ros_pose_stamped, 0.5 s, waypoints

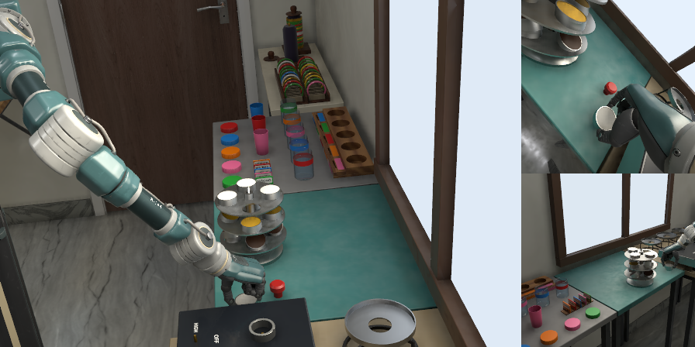R 428 -467 830, 0 5 -100, 100 7 1, 29, tips 14 15 124, 15 73 125, 7 45 62, -10 43 56, -22 41 51. Base. Camera 125 -1631 1745, 26 85 -46, 94 -34 -9
pose: {position: {x: 0.4276, y: -0.4675, z: 0.8298}, orientation: {x: -0.681, y: -0.732, z: -0.018, w: 0.014}}
gripper: {position: 0.0292}
thumb: {thumb_x: 0.0144, thumb_y: 0.0152, thumb_z: 0.1239}
index: {index_x: 0.0149, index_y: 0.0735, index_z: 0.1251}
middle: {middle_x: 0.0066, middle_y: 0.0453, middle_z: 0.0623}
ring: {ring_x: -0.0099, ring_y: 0.0433, ring_z: 0.0555}
little: {little_x: -0.0216, little_y: 0.0414, little_z: 0.0510}
base: {forward: 0.0000, left: 0.0000, turn_left: 0.000}

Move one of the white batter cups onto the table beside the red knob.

pose: {position: {x: 0.4277, y: -0.4675, z: 0.8295}, orientation: {x: -0.681, y: -0.732, z: -0.018, w: 0.014}}
gripper: {position: 0.0328}
thumb: {thumb_x: 0.0143, thumb_y: 0.0122, thumb_z: 0.1240}
index: {index_x: 0.0147, index_y: 0.0766, index_z: 0.1255}
middle: {middle_x: 0.0066, middle_y: 0.0453, middle_z: 0.0622}
ring: {ring_x: -0.0100, ring_y: 0.0437, ring_z: 0.0552}
little: {little_x: -0.0211, little_y: 0.0409, little_z: 0.0511}
base: {forward: 0.0003, left: -0.0001, turn_left: 0.000}
